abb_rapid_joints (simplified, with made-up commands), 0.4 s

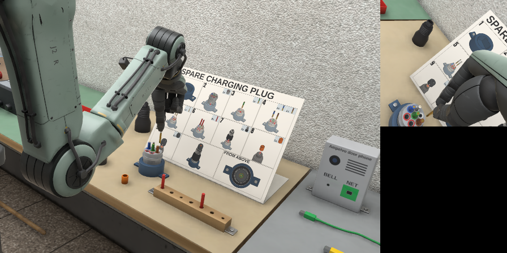R joints 6 2 127 12 -94 -16, 532 12 150, -1 -1 -100, 97 26 -1, 0, tips 19 46 149, 22 65 151, 8 54 77, -13 51 68. Torso joints 687. Camera -284 -412 504, 86 36 -36, 42 -90 12
MoveAbsJ [6.2,1.9,127.0,12.1,-94.1,-16.4], v10, fine, tool0;
g_MoveTo 0.0;
Set_thumb [19.1,45.6,149.2];
Set_index [21.9,64.9,151.1];
Set_middle [8.4,53.9,77.3];
Set_ring [-13.5,51.2,68.4];
Set_torso [687.5];

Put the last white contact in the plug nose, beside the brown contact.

MoveAbsJ [6.0,1.2,126.0,12.3,-92.1,-16.5], v30, fine, tool0;
Set_thumb [20.4,54.9,146.3];
Set_index [23.3,55.7,148.3];
Set_middle [8.4,53.1,77.7];
Set_ring [-13.4,50.5,68.9];
